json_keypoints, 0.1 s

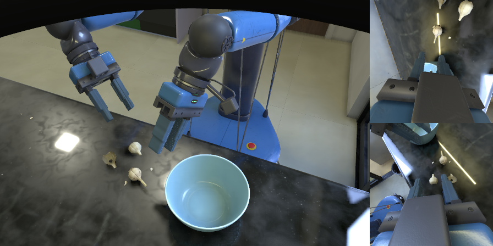R 674 -114 962, 32 69 -64, 91 -42 0, 44. L 725 21 965, 55 -20 -81, -76 28 -59, 30. Camera 1046 208 1422, -62 -27 -73, -39 92 -1
{"right": {"points": [635.1, -197.5, 1039.0, 644.8, -100.7, 961.7, 703.2, -128.0, 961.8]}, "left": {"points": [659.2, 44.9, 1062.3, 706.3, 28.0, 950.3, 744.6, 13.8, 979.9]}}

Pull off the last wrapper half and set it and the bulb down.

{"done": true}
